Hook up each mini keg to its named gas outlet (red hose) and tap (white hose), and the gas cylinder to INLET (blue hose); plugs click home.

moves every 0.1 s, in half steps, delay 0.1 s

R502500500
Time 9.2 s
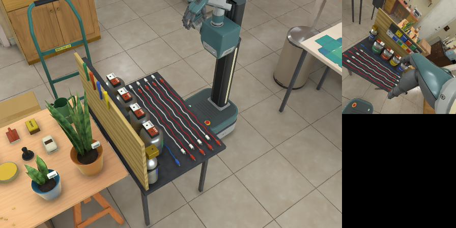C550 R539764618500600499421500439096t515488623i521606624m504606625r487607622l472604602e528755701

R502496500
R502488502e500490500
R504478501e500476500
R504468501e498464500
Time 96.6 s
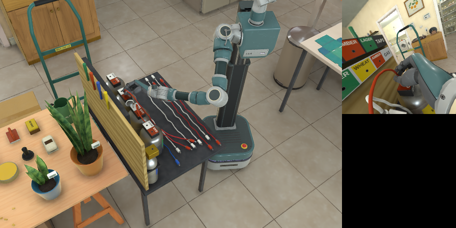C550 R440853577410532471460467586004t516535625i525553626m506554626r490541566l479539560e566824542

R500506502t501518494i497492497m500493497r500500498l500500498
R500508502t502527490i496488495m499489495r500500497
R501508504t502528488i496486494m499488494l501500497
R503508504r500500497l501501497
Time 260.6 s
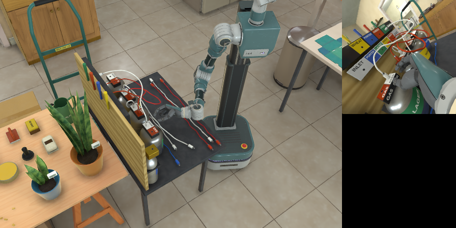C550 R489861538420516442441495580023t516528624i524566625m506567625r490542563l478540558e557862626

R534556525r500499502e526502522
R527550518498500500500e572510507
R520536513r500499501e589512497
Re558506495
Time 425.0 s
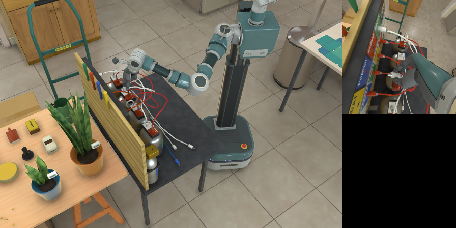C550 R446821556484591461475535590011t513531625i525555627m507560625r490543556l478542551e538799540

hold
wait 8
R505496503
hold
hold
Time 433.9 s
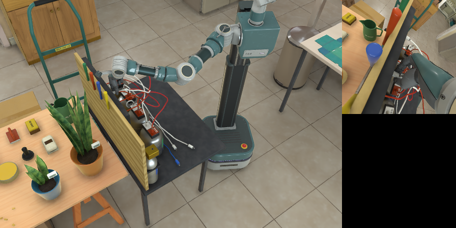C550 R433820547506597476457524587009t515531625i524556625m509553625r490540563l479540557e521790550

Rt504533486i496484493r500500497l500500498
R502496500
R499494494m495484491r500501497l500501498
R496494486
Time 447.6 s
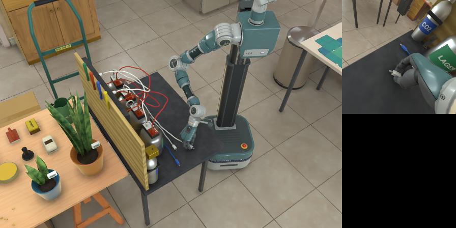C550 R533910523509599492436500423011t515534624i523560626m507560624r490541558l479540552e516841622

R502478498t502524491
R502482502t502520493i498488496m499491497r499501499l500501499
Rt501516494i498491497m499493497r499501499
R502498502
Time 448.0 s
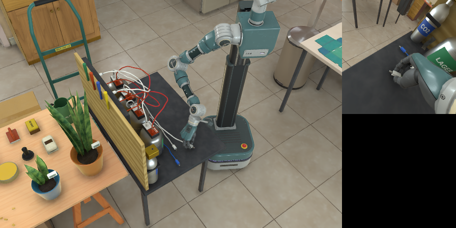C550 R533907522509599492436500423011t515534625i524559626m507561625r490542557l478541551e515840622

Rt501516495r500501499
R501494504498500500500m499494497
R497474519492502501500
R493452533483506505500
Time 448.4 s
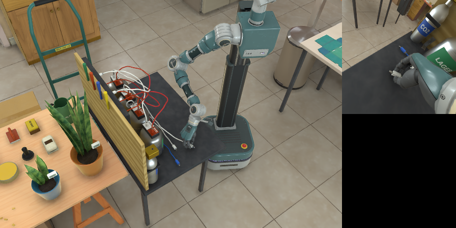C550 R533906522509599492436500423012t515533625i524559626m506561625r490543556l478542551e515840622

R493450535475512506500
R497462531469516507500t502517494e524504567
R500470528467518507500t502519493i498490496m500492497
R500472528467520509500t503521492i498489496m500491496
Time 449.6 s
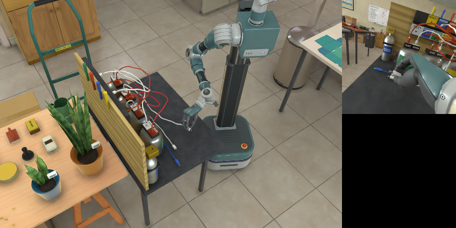C550 R529881538474573437420447472011t515534624i524559626m507561625r490543556l478542551e547848657

R501450522476528516500e553516504
R501446520476528516500e532514495
R501442520478530517500e514514486
R501436518482530517500e502514475
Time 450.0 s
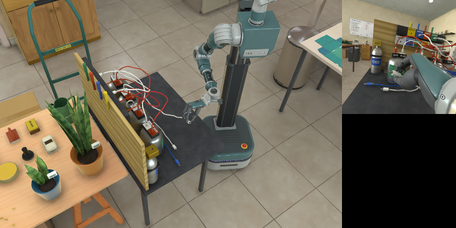C550 R528871542456560433423437494011t515534624i524559626m507561625r490543556l478542551e554850658

R498428516484532515500e501518467
R496422513488534512500e495522456
R496414511489536510500e500526445
R491408507493538507500e510530436
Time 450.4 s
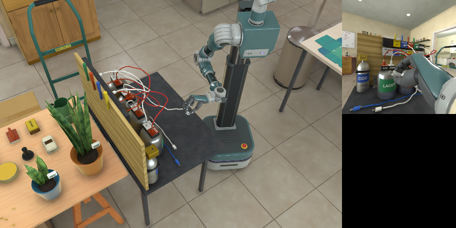C550 R527856546436546439431430519011t515534624i524559626m507561624r490543556l478542551e555854651

R487402506496538503500e517532423
R482400503500538498500t503518494i498490497m499492497e522534408
R476400500501538494500t503516495i498491497m499493497e526532391
R467404495502536488500t502519494i498490496m499492497e527526374
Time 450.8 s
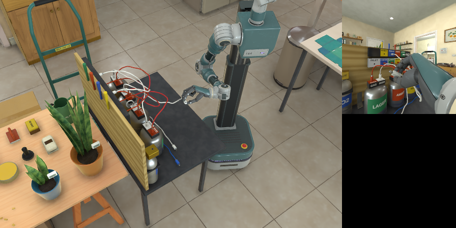C550 R523834549420544460441430541012t516533625i524560626m506561625r490543556l478542551e560862630

R460412490503532481500t502521493i498488496m499491497e519514362
R454422489503530477500t502522492m499491496e510500355
R450432489500526474500m500491496e502486356
R444442488499524470500i497488495e493472361
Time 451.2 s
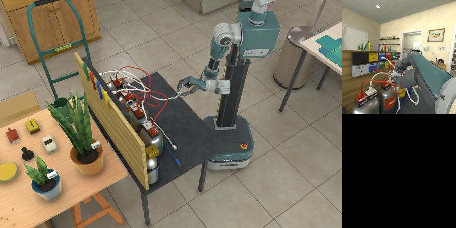C550 R514817548420557480442438554011t516533625i524559626m506560625r490543556l478542551e563863600

R440452489497520468500t501516495i498491497m500494498e485462373
R436462490493518469500e479454386
R434472490491516467500t501518494i498490496m499493497e486452397
R432480490489514467500t502520493i498489496m499492496e503446400
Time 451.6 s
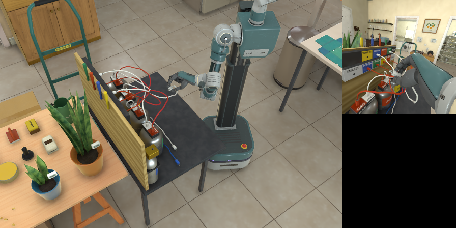C550 R501809545434574489438455564012t516533625i524560626m506561625r490543556l478542551e560854575

R430490490487510468500t502522492i498488495m500491495e497444413
R428496493485510468500m500491496e494440420
R424502495481510468500e493434426
R424508495479508469500e493430430
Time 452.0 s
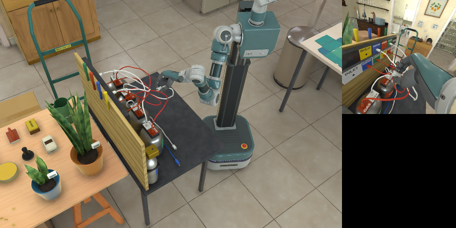C550 R489808543451586486435475571011t516533625i524559625m506560624r490543556l478542551e560844561

R422516496477508469500e494426434
R427522497480506473500e493424440
R455516499485504484500e495450464
Re498482488
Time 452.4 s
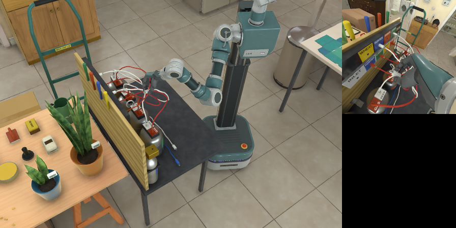C550 R472813540473593473436504577011t516533625i524559625m506560625r490543556l478542551e558827545

Rt501519494i498490497m500493497
Rt501515495i498492497m500494497
hold
Ri498491497
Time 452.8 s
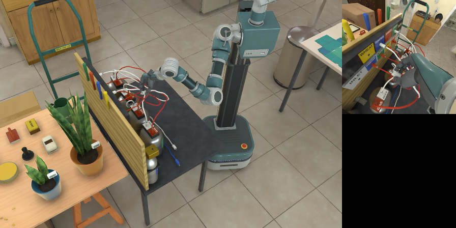C550 R472813540473592472437505577012t515533625i524559625m507560625r490543556l478542551e558826545

hold
hold
hold
hold
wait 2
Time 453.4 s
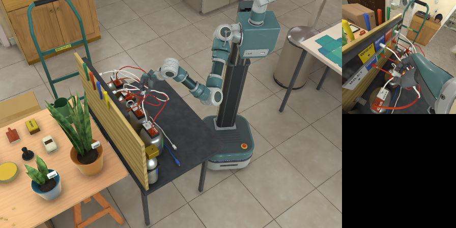C550 R471813540473592472437505577012t515533625i524559625m507560624r490543556l478542551e558827545

R501498504
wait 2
R503498504
hold
R498498502500500498500
R478508501495502493500e495470481
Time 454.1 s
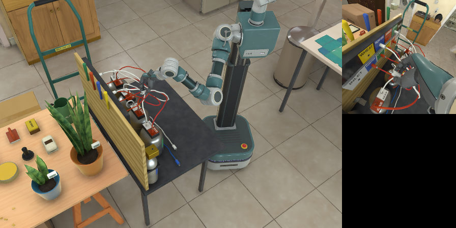C550 R471813540473592472437505577012t515533625i524559625m507560624r490543556l478542551e558826545

R456518501488504486500e484452474
R445524496483504484500
R443522495486506486500t501518494m499493497
R444520492488506490500t501520493i498489496m499492496
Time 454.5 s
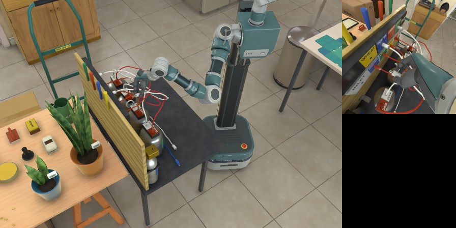C550 R461818539482592464440519578012t515533625i524559625m506560624r490543556l478542551e552818542

R450518489489506494500t502522492i498488496m499491496
R469510493
R490502500498502498500
R502496502500500500500t501515495i498492497m500494498
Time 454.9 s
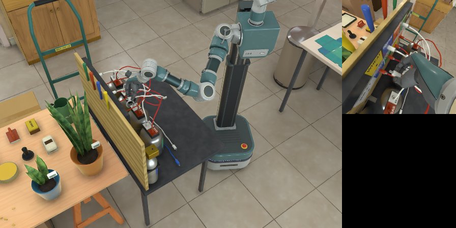C550 R453821537484591461443524579011t515533625i524559626m506560624r490543556l478542551e547814542

hold
hold
Ri499491497
hold
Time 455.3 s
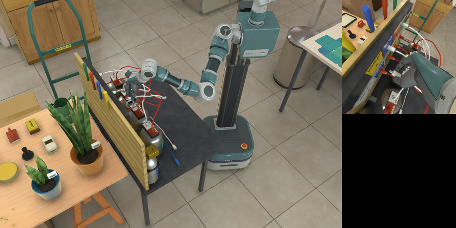C550 R454820537484591461443525579012t515533625i524560625m506560625r490543556l478542551e547814542

hold
hold
hold
R489496494506500489500
R476494486515502478500
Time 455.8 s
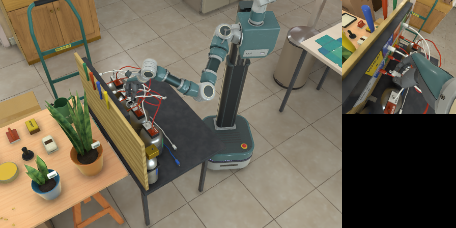C550 R453821537485591461443525579012t515533625i524559625m506561625r490543556l478542551e545813542

R467494483516502473500t501517495m499493497
R469496484515502478500t501519493i498490496m499492496
R474494486510500484500t501521493i498489496m500491496
R480494489505500491500t502522492
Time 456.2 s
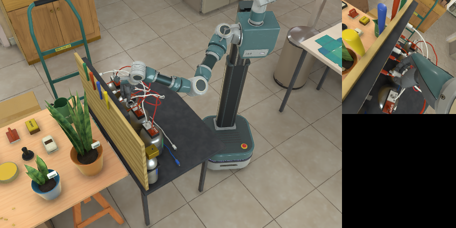C550 R447820533501596472449525582011t515533625i524559625m506560624r490543556l478542551e533801544

R489496494
hold
Rt501515495i498492497m499493497
hold
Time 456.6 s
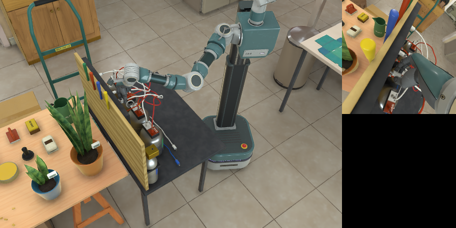C550 R445819531504596473449525582011t515533625i524559625m507560625r490543556l478542551e531799544

hold
R496500501
R491500495
R489498496
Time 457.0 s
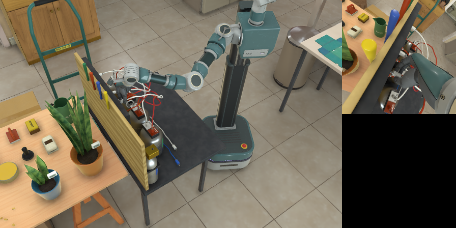C550 R444820530503596473449525582012t515533625i524559625m506560625r490543556l478542551e530798545

R491498497
Rt503517495
Rt504519493i498491497m500492496
Rt504521493i498490497m500491496
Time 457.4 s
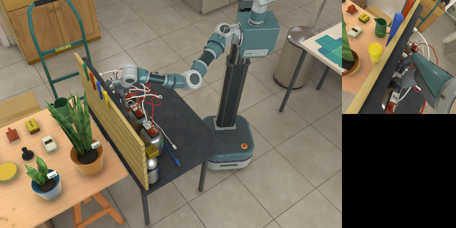C550 R443820530504596473449525582012t514533625i524559625m506560624r490543556l478542551e529797545

Rt504522492
R500496500t504526490i498488495m499489495
R497496492t506534485i497484493m499485493
R496494486t506535484i497483493m499485492
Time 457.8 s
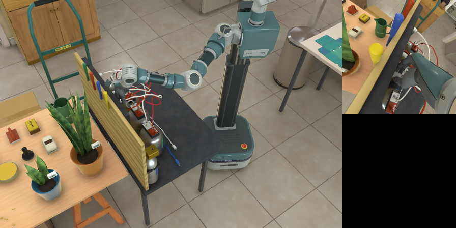C550 R442820529504596473449525582011t514534624i524559625m507560624r490543556l478542551e529796545

R496492484m498484492
R498494484i497482492m498484492
R498498490i497481492
R499500494
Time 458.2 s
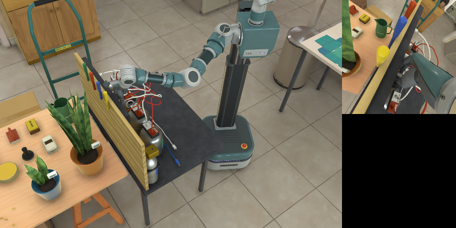C550 R441819528504596473450525583010t514535624i524560626m506560624r490543556l478542551e527794546

R498500502
R499498508
R499498506
hold
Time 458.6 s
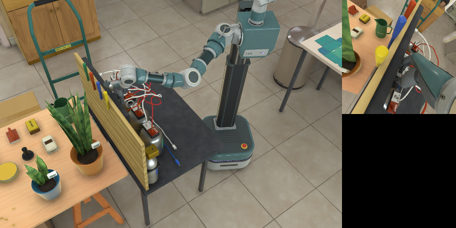C550 R441819528504596473450525583010t515534624i526559626m507560624r490543556l478542551e527795546

hold
Rt503518494i497490497m499492497
Rt500501500i500501500m500500501
Rt500499500m500501500
R502498502t500499500i501502500m500502500
Rt500499499i501502500m500502499
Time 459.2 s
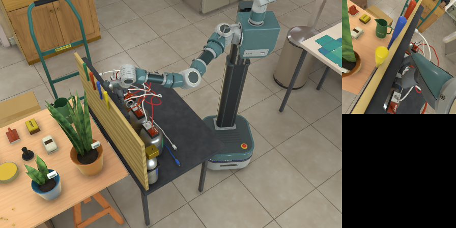C550 R441819528503596473449525582015t514531625i525561626m507562625r490543556l478542551e527795546

Rt500499500i501503500m500503500
Rt501496499i500506500m500504500r500499504l500499503
Ri499507500
Rt500498500m499501501r500498507l501498506
Ri499504500l500499504
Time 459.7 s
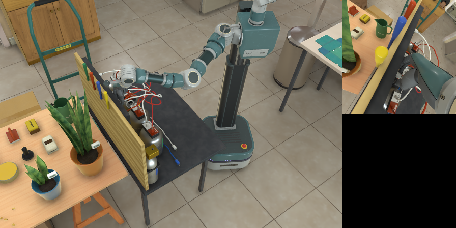C550 R441819528503596473449525582023t515528624i524566625m507566625r490542559l478541554e528795546

Ri499502500r500500503l500500503
Rt500501500i499501500r500500502l500500502
R505498503i499499500r500500502
R505496503i500498500r500500502
R511488508i501497500l501500501
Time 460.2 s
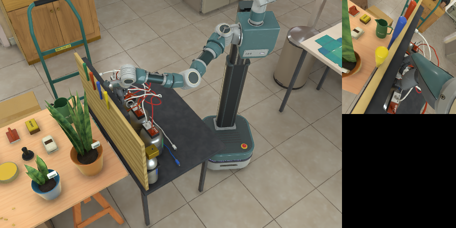C550 R441819528503596473449525582023t515528625i523567625m506566626r490541565l478540558e528795546

R519474519r500500501
R537468533e526504484
R558472546e554500468
R575478555e576490456
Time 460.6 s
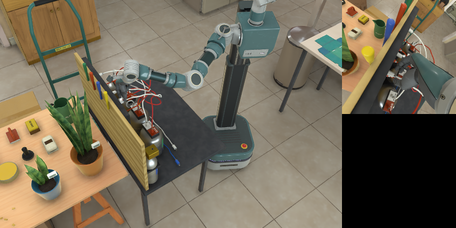C550 R448814534503596472449525582022t515528624i524565625m506566626r490541566l479540559e535796542

R584484560e581492459
R570490550
R537496529
hold
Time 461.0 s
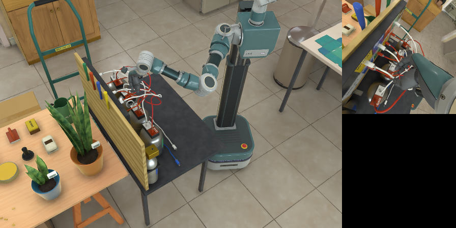C550 R461812543503596472449525582022t515528624i524565625m506566626r490541566l479540559e547796536

hold
R502498502
hold
hold
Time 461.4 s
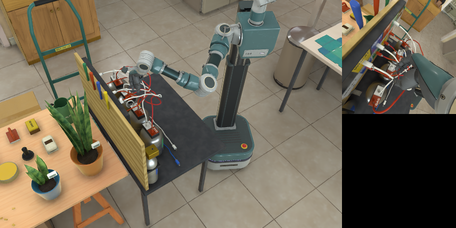C550 R461812543504596473449525582022t515528624i524565625m506566626r490541566l479540559e547796536

hold
hold
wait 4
R547484501505498503500e544488483
R591470500509494505500e585492473
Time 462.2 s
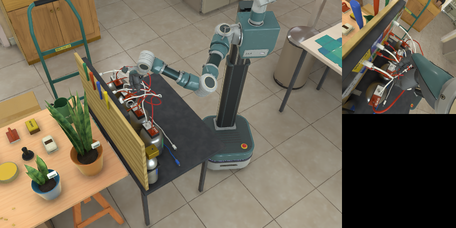C550 R463811544503596474449524583022t515528624i524565625m506566626r490541566l479540559e550795535

R620468492513490506500e604514478
R620482488517486507500e600536491
R612506481519484505500e603546500
R608524477519482503500e593566514
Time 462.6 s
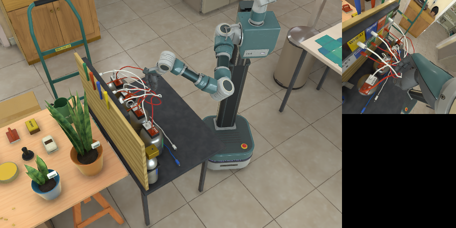C550 R487808541500599485440512579022t515528624i524565625m506566626r490541566l479540559e573801532

R605540472516480500500e570592532
R600550469514478496500e543604544
R594560465511478492500e528602550
R585568463508478489500e526584551
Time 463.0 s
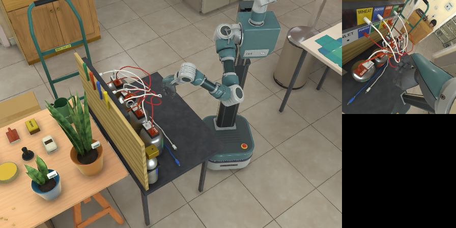C550 R507818535503600495429505571022t515528624i524565625m506566626r490541566l479540559e584821540

R577578462507478483500e537556541
R571584463505478479500e548534533
R563590464505478479500e543528530
R553594466505476477500e531528530
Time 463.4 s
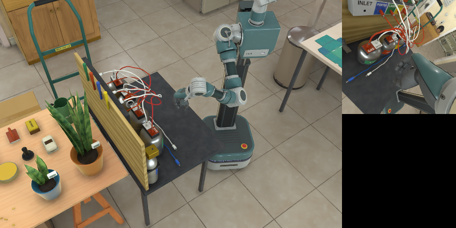C550 R523835527516599501420512559022t515528624i524565625m506566626r490541566l479540559e593831548

R544600467505474477500e515534530
R534604469503474477500e501538534
R524608474503472479500e484548541
R515608478502470484500e469556549
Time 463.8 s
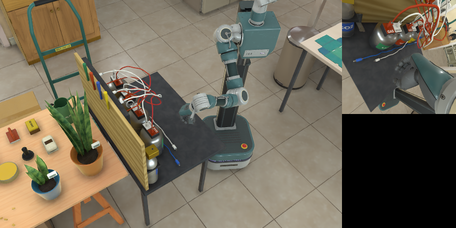C550 R530857521530595509413524543022t515528624i524565625m506566626r490541566l479540559e594839556

R501608482497466490500e456562557
R489604483493466497500e447562567
R478594489488466504500e444558573
R471582494485466508500e447552577
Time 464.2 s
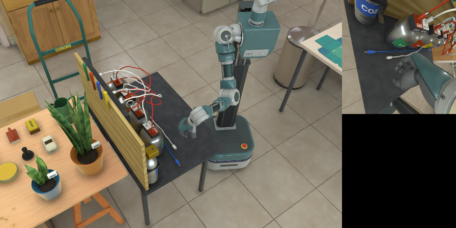C550 R529879517531594514406528521022t515528624i524565625m506566626r490541566l479540559e584852569

R467564499482466513500e448548581
R466552501478468517500e460540581
R464538503475472520500e466532580
R462530506475474520500e456528586
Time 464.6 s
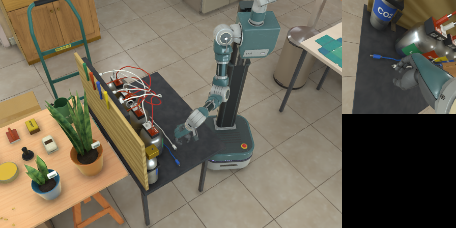C550 R521891517518598507402518496022t515528624i524565625m506566626r490541566l479540559e576860586

R461526510474474518500e440524594
R466530513474474518500e433516601
R474542514478472515500e431506602
R486554512483474511500e432498587
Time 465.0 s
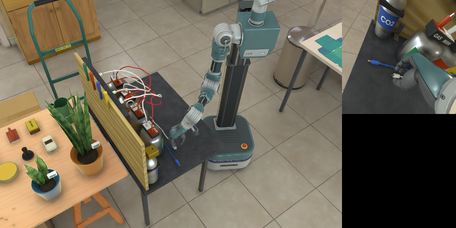C550 R513898518506600493403504475022t515528624i524565625m506566626r490541566l479540559e563864606

R493538507491482505500e455496551
R498514502e481496519
hold
hold
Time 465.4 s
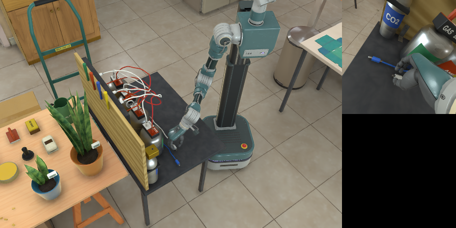C550 R512903519504599489406500467022t515528624i524565625m506566626r490541566l479540559e557863613

hold
hold
R500498502
R498498500
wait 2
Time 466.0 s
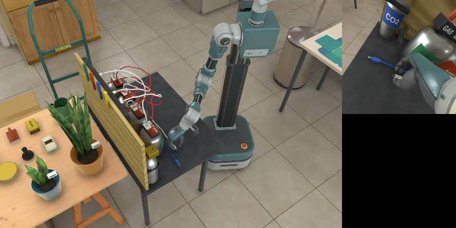C550 R512903518504599489406500467022t515528624i524565625m506566626r490541566l479540559e557863612

R502498502
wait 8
R502498502
hold
hold
R497500523500494500500
R494500539500490500500
R495498533
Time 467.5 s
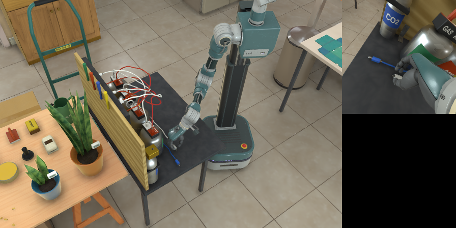C550 R511904521504599489406500465022t515528624i524565625m506566626r490541566l479540559e556863617

hold
hold
hold
hold
